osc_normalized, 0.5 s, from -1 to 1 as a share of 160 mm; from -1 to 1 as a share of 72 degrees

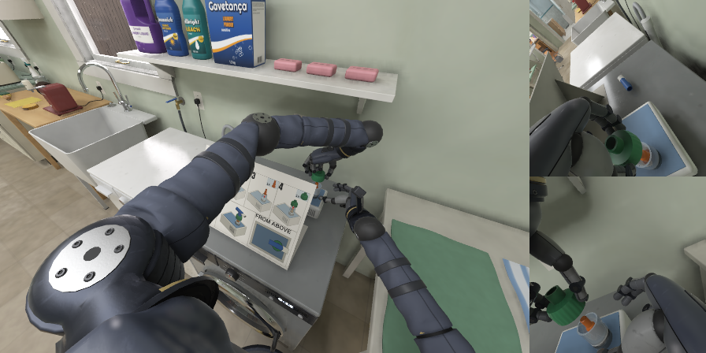R 630 199 134, 14 88 -45, 99 -16 0, 69, tips 15 4 125, 24 89 126, 6 89 125, -10 40 66, -21 39 59. L 634 262 188, 0 0 -100, 26 -96 0, 41, tips 15 -15 124, 24 -72 125, 6 -72 125, -10 -43 56, -22 -42 51. Base. Head 42 42. Camera 112 56 646, 55 50 -67, 67 -74 0

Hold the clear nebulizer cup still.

[0.033, 0.250, -0.129, 0.000, 0.000, 0.000, -0.12, 0.001, 0.022, 0.000, 0.000, -0.029, 0.000, 0.000, -0.037, 0.000, 0.000, 0.000, 0.000, 0.000, 0.000, 0.000, 0.000, 0.000, 0.000, 0.000, 0.000, 0.000, 0.45, 0.000, 0.000, 0.000, 0.000, 0.000, 0.000, 0.000, 0.000, 0.000, 0.000, 0.000, 0.000, 0.000, 0.000, 0.000, 0.000, 0.000, 0.000, 0.000, 0.000]
